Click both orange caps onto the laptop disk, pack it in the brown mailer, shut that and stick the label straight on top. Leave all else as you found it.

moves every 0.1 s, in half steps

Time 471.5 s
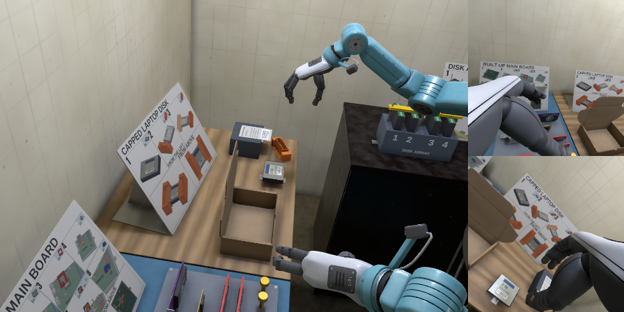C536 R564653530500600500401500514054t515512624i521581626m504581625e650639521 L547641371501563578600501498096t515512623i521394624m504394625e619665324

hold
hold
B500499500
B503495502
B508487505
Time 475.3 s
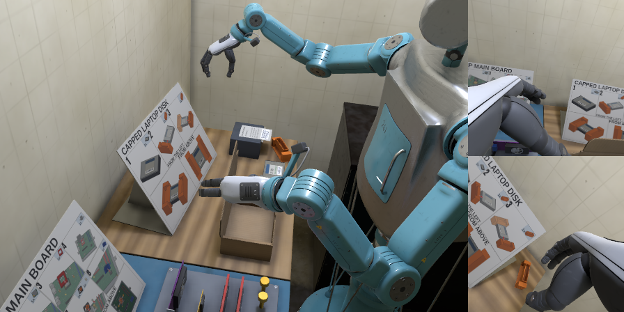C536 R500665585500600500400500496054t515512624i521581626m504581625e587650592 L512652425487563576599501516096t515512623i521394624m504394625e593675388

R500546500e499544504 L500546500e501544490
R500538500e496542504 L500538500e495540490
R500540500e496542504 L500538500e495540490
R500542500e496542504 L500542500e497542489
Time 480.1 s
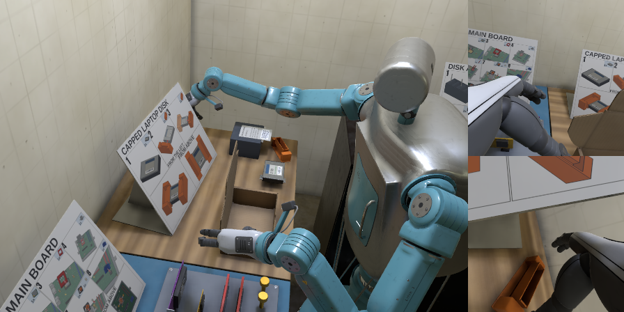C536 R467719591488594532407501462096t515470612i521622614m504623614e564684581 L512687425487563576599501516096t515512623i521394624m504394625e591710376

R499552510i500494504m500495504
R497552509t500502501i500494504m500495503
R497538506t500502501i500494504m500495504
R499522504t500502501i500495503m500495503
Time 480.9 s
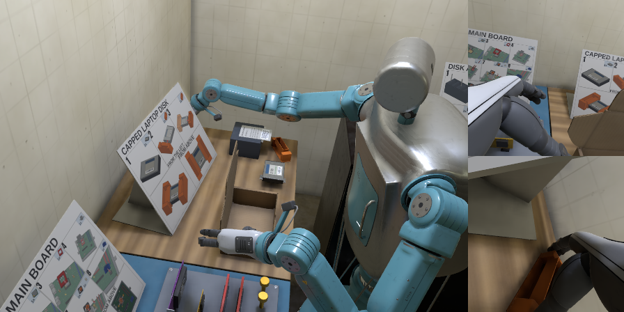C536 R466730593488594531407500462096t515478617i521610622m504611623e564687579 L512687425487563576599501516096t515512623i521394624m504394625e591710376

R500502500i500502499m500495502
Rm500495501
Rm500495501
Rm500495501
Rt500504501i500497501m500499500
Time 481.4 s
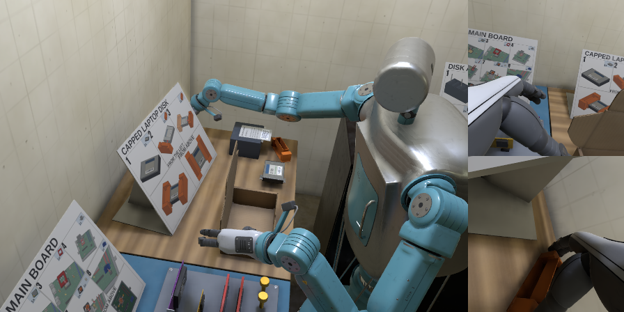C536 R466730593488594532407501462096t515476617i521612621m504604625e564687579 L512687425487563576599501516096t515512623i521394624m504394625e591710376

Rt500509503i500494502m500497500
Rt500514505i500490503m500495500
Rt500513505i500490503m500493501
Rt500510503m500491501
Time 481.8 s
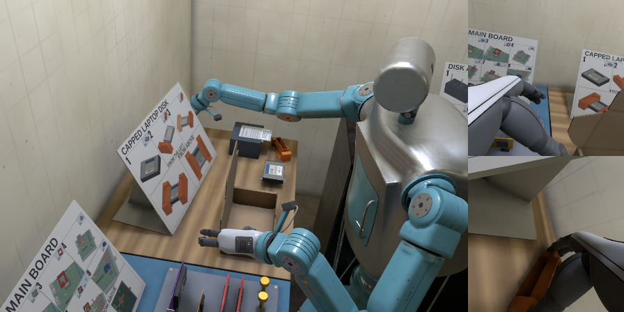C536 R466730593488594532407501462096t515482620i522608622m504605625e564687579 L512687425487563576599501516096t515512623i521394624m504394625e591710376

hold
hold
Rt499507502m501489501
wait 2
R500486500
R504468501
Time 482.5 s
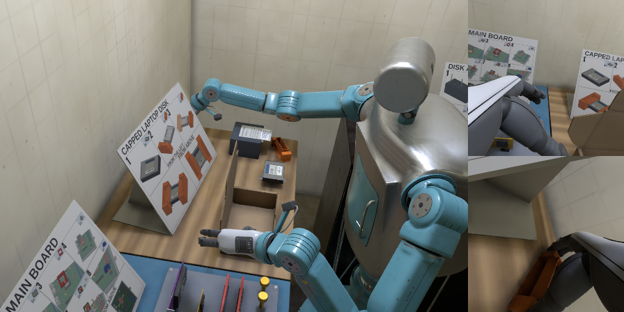C536 R466729593488594532408501462096t516483620i522609622m504606625e564687579 L512687425487563576599501516096t515512623i521394624m504394625e591710376

R528446502500496500500
R557436501500492500500
R578438501499488499500t497507501i499491503
R589444501500486497500
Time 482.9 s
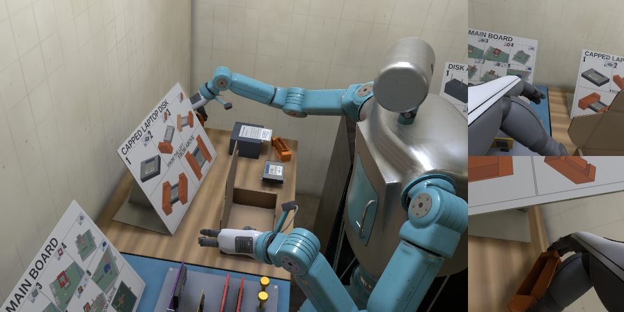C536 R476717593486594531410501457096t516483620i522609622m504606625e573687588 L512687425487563576599501516096t515512623i521394624m504394625e591710376

R593448502500486497500
R596448502499486499500
R596448502499486499500
R593450497499486499500
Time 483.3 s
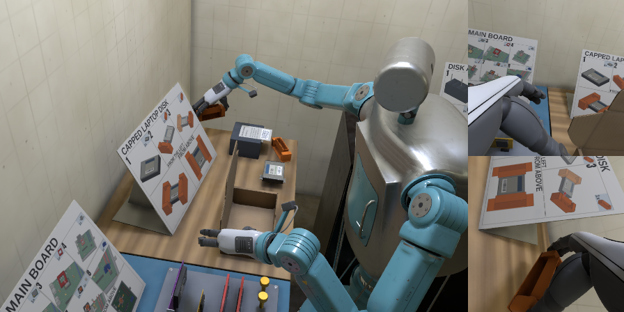C536 R496706593484594530414501448096t515483620i522609622m504606625e590684601 L512687425487563576599501516096t515512623i521394624m504394625e591710376

R578460469500484497500
R560472438500482497500t497505501i499490503
R534490414500484497500
R513504400499486499500
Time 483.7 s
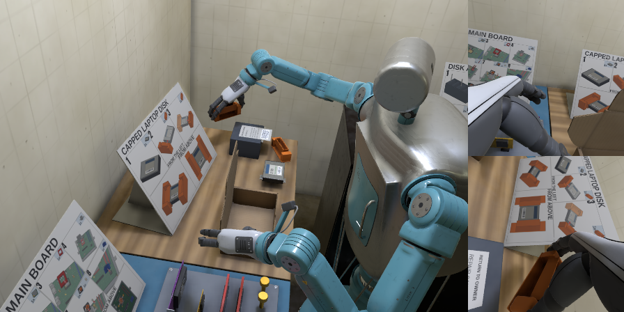C536 R508700584481594528420502440096t515483620i522608622m504605625e598680605 L512687425487563576599501516096t515512623i521394624m504394625e591710376

R502510395499486499500
R500510394499486499500
R500510394499484499500
R500514397499484499500
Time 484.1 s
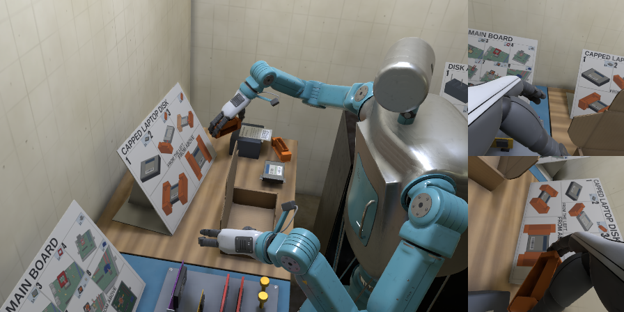C536 R509702559479594526428503431096t515482619i522608622m504605625e589686599 L512687425487563576599501516096t515512623i521394624m504394625e591710376

R505536409499484499500
R509560426499484499500
R512582451500484500500
R513592474500486500500
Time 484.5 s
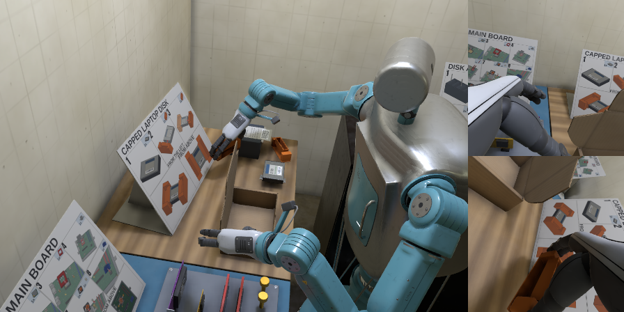C536 R510713543477594523437503423096t515482619i522608622m504605625e586693594 L512687425487563576599501516096t515512623i521394624m504394625e591710376

R512578490
R506552497500496500500
R501526499500498500500
hold
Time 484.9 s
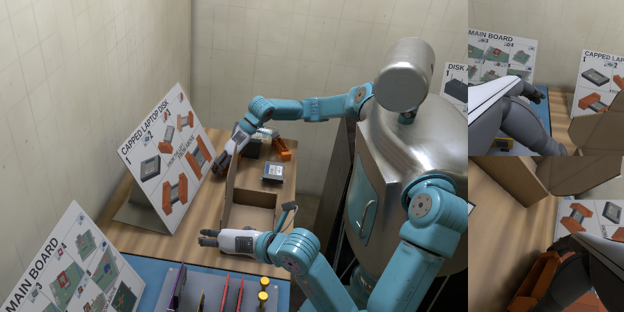C536 R512725541476595522440504420096t515482619i522608622m504605625e590697593 L512687425487563576599501516096t515512623i521394624m504394625e591710376

Rt499506502i498491503m501489502
hold
R501502501
R501512501
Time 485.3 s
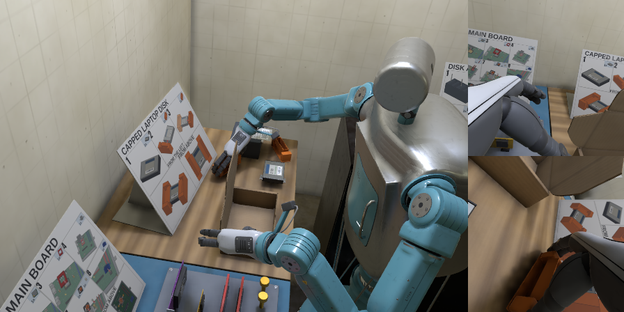C536 R512726541476595522440503420096t515482619i521608622m504604626e591697593 L512687425487563576599501516096t515512623i521394624m504394625e591710376

R500520500
R500520500
R500514500
R500508500
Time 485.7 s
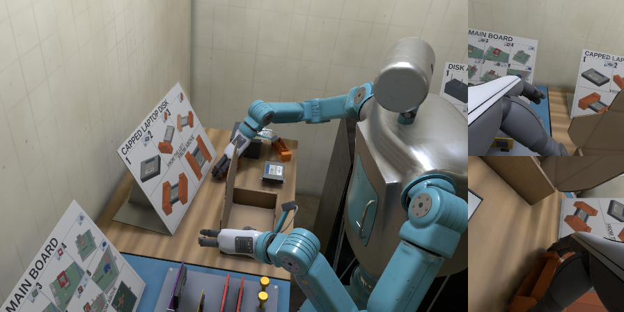C536 R512729541476595522440503420096t515482619i521608622m504604626e592698593 L512687425487563576599501516096t515512623i521394624m504394625e591710376

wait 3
Rt499503501i499495502m501495501
Rt499500500i500500501m500500501
Rt500499499i500501499m500501499
Rt500499499i500500499m500501499
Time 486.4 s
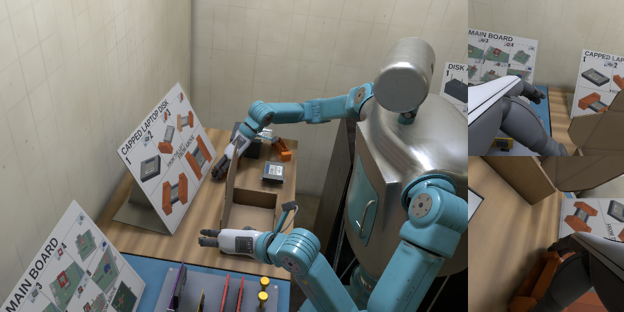C536 R512730541476595522440503420096t515480619i521611622m504606626e592699593 L512687425487563576599501516096t515512623i521394624m504394625e591710376

Rt500498499i500500499m500502498
Rt499498499i500502498m500503498
Rt500492495i500510494m500513492
Rt502493496m500513492
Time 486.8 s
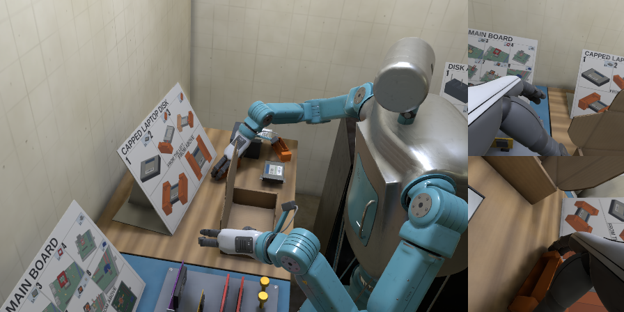C536 R512730541476595522440503420096t515476617i521614619m503611623e592699593 L512687425487563576599501516096t515512623i521394624m504394625e591710376

Rt499496497i500507496
Rt500500499m501505497
Rt499501500
hold
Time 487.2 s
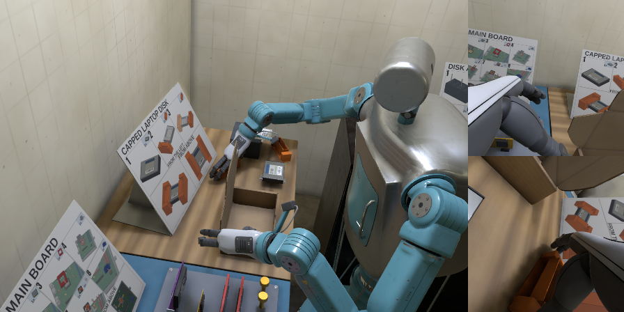C536 R512730541476595522440504420096t515473614i521620615m504621616e592699593 L512687425487563576599501516096t515512623i521394624m504394625e591710376

R501492499
R503480497
R506458497
R508430494
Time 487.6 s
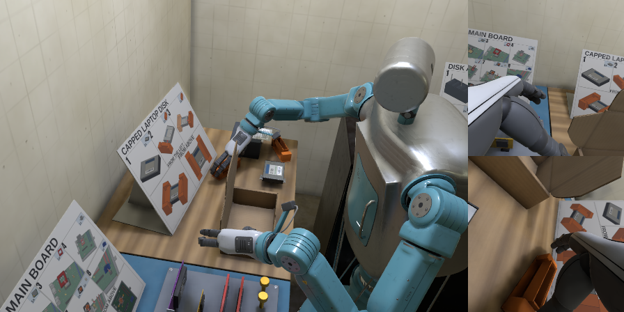C536 R513725541476595522440503420096t515473614i521620615m504622616e591697593 L512687425487563576599501516096t515512623i521394624m504394625e591710376

R508432494
R506464497
hold
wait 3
Rt500503502i500496503m500498501
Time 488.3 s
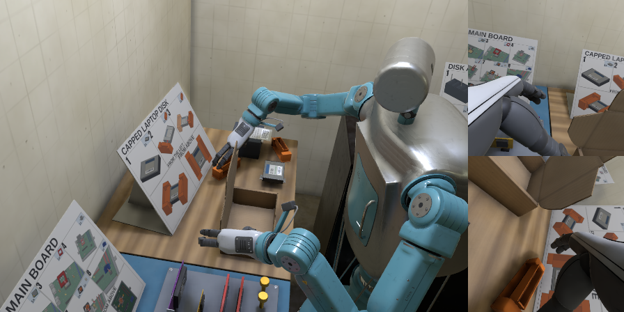C536 R514717540476595522440503420096t515473614i521621615m504622616e588694594 L512687425487563576599501516096t515512623i521394624m504394625e591710376

Rt502507506i500491507m500493505
Rt497513508i500487508m500488508
Rt500512507i500488507m500487508
hold
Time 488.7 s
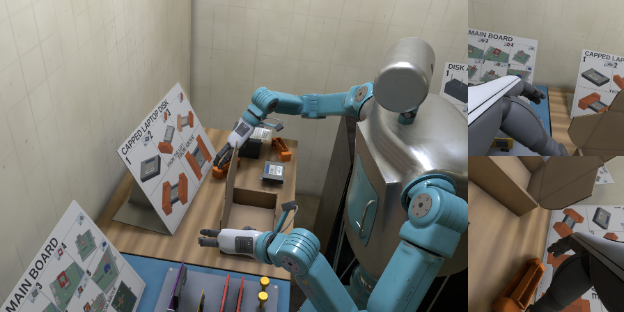C536 R514717540476595522440503420096t514482621i521611622m504613622e588694594 L512687425487563576599501516096t515512623i521394624m504394625e591710376

hold
hold
hold
R500494500 L500496500e503492494
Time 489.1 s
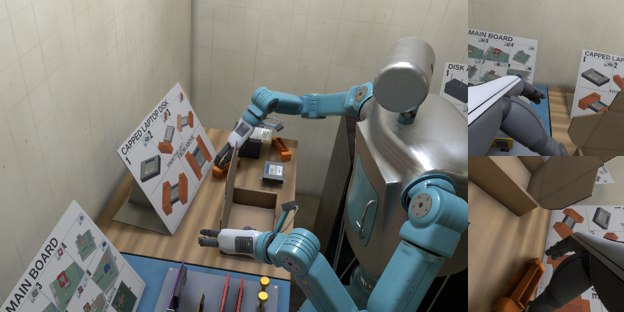C536 R514717540476595522440504420096t515488623i521604625m504606625e588694594 L512687425487563576599501516096t515512623i521394624m504394625e591710376

R500482500e500480500 L501482501e507476487
R500466500e501460501 L503464500e509456484
R500452500e503448503 L503452500501500501500e509444484
R503444500e501444501 L501444499e505438486
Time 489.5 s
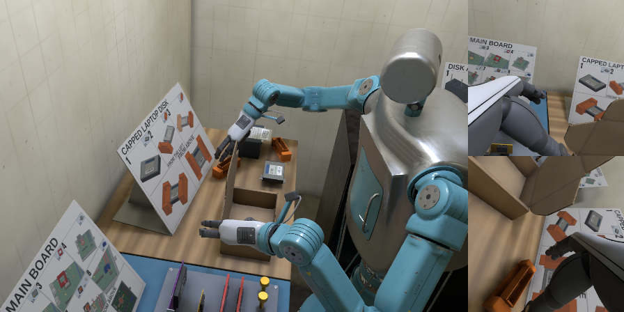C536 R514708540476595522440503420096t515488623i521604625m504606625e588687594 L512679425486563577599502516096t515512623i521394624m504394625e592702373

R501452499e503450500 L500452500e507442490
R500458500e504452498 L500458500e507446493
R499462501e506456497 L500462500e508450497
R500460500e506454497 L500460500e506450497
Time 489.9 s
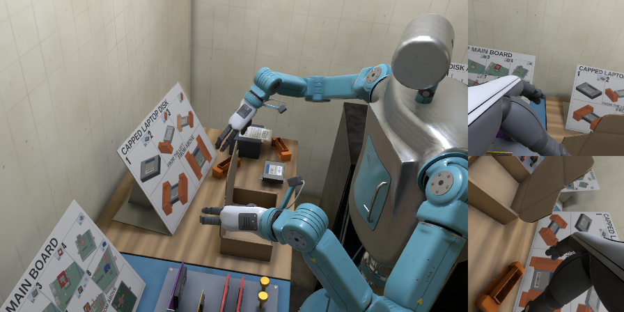C536 R514699540476595522440504420096t515488623i521604625m504606625e589677594 L512669425487563577599501516096t515512623i521394624m504394625e594690371

R500460500e506456497 L499462499e507450495
R499462499e506456497 L497462500e507450495
R499472499e507458495 L497472500499500499500e511452497
Re507472498 L499486499e511466494
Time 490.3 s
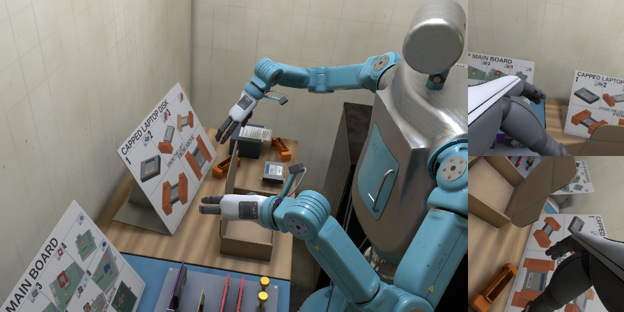C536 R514691540476595522440504420096t515488623i521604625m504606625e590667593 L512662425487563576599501516096t515512623i521394624m504394625e595679371

R500498500 L500498500
hold
hold
hold
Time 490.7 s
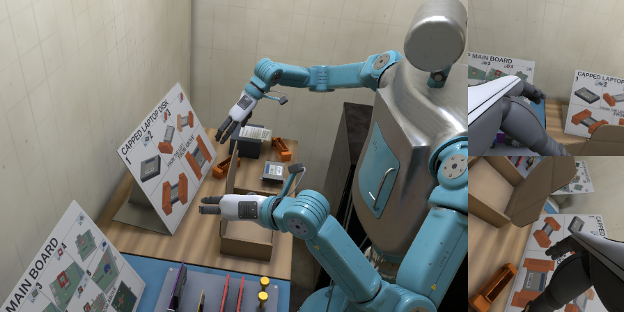C536 R514692540476595522440504420096t515488623i521604625m504606625e590666593 L512662425487563576599501516096t515512623i521394624m504394625e596678370

hold
hold
hold
hold
B497504494
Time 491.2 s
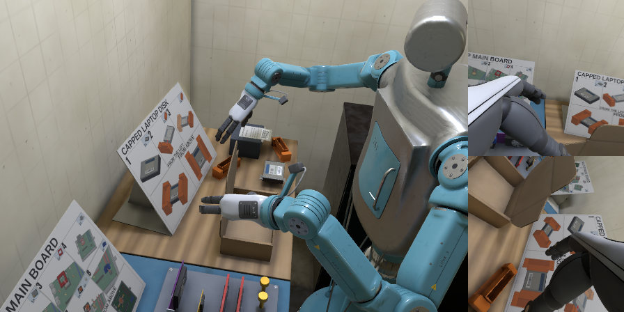C536 R514692540476595522440503420096t515488623i521604625m504606625e590666593 L512662425487563576599501516096t515512623i521394624m504394625e596678370

B489514480
B480526464
B474537450
B469544440
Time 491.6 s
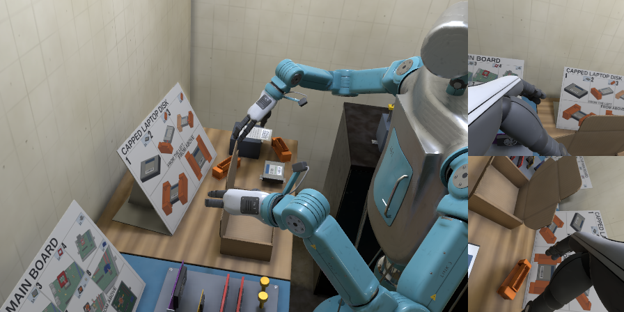C536 R532692543479595525430503428096t515488623i521604625m504606625e610666588 L516662429497563577600501504096t515512623i521394624m504394625e593678365

B467546436
B469545438
B472540445
B478531457
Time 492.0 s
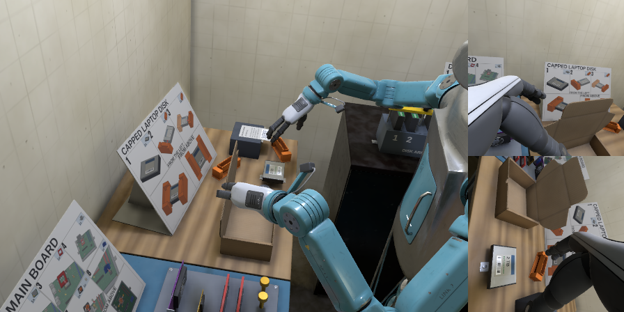C536 R557691543483595528420503441096t515488623i521604625m504606625e645666572 L522662433509563577599501487096t515512623i521394624m504394625e587678357

B486519472
B495507489
hold
hold
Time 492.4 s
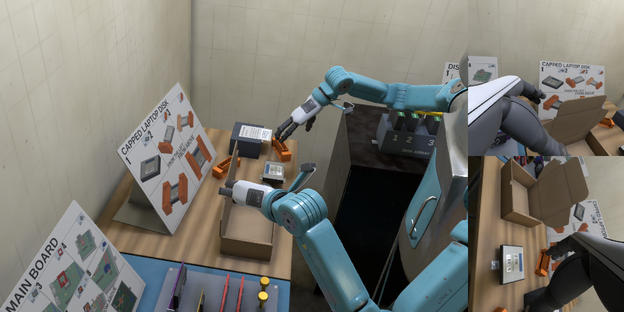C536 R564692543485595529417503445096t515488623i521604625m504606625e654666567 L524662435513563576598501482096t515512623i521394624m504394625e585678355

hold
hold
hold
hold
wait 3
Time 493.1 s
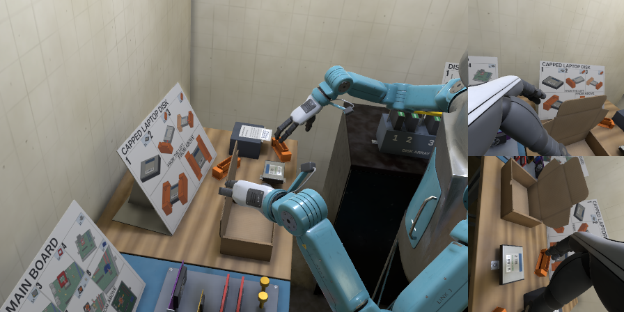C536 R564692543485595529417503445096t515488623i521604625m504606625e654666567 L524662435513563576598501482096t515512623i521394624m504394625e585678355

hold
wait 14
R497508497501508501500t500507502i500497501m500497500
R491518495504516501500i500496501m500495500
R485528489504524501500t500506501i500496500
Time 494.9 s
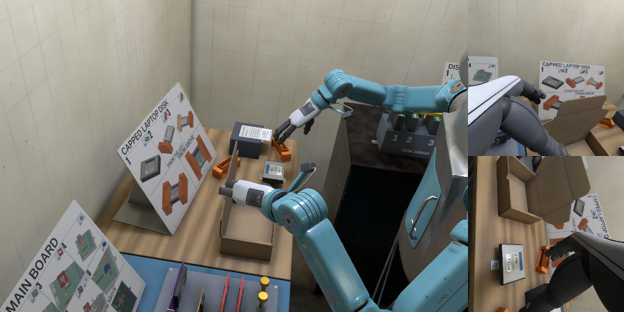C536 R563694542486594531414504450095t515492624i521601626m504604625e653667566 L524662435513563576598501482096t515512623i521394624m504394625e585678355

R481532488506530503500t500501500i500499500m499500500
R481536488507532504500t500506501i500499500m500498500
R481536488507532504500t499500500i500501500m500498500
R481536488507532504500t500504501i500498500m500498500
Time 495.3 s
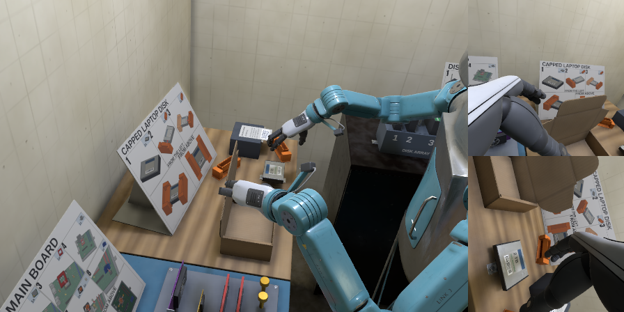C536 R559701540492592537405504471088t515497625i521599626m504601625e648674560 L524662435513563576598501482096t515512623i521394624m504394625e585678355

R480536487507532504500t500508501i500494501m500498500
R480536487507534504500t500498500i500500499
R481536488507534504500t500496499i500502499
R481536488509532503500i500504499
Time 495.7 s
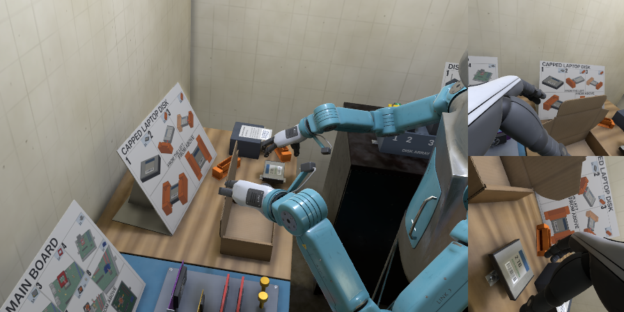C536 R555708538500590543400502495087t515497625i521597625m504599625e642681552 L524662435513563576598501482096t515512623i521394624m504394625e585678355

R483534489509530503500
R484526491506524503500
R490518493503518503500
R496510496
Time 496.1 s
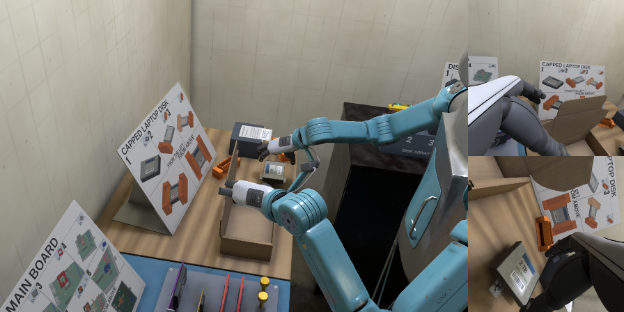C536 R552714536507589546401500515090t515495624i521600625m504599625e637684544 L524662435513563576598501482096t515512623i521394624m504394625e585678355

hold
hold
hold
R497526500t500505500i500494500m500495500
R494552500
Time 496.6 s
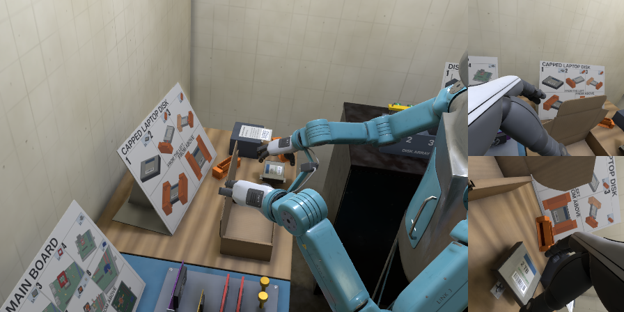C536 R552717536507589546401500515087t515496625i521598625m504598625e637685543 L524662435513563576598501482096t515512623i521394624m504394625e585678355

R496554499i500495500m500495500
R497538500t500504500i500495500m500495500
R499522501t500504500i500494500m500495500
R499512499t500504500m500495500
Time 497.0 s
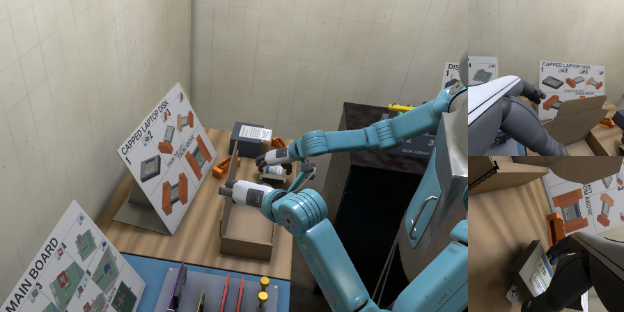C536 R552725536507588546401500515074t515502625i521590625m504591625e638687541 L524662435513563576598501482096t515512623i521394624m504394625e585678355

Rt500504500i500495500m500495500
R500500500t500504500i500499500m500495500
Rt500504500m500495500
Rt500501500i500498500m499500500
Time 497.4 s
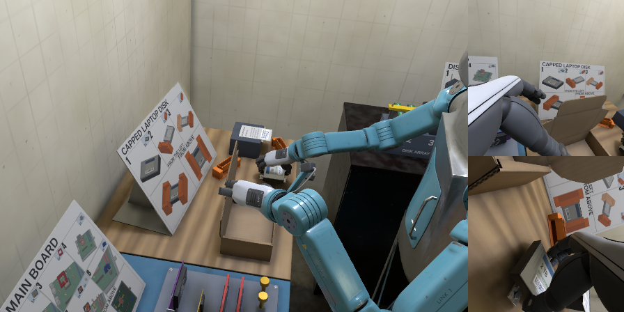C536 R551726536507588546401500515068t516505625i521588625m504587625e638687541 L524662435513563576598501482096t515512623i521394624m504394625e585678355

Rt500514500i500489500m500496499
Rt501529497i500480499m500491499
Rt502540493i500474497m501486498
hold
Rt502540492i499474496m500485498
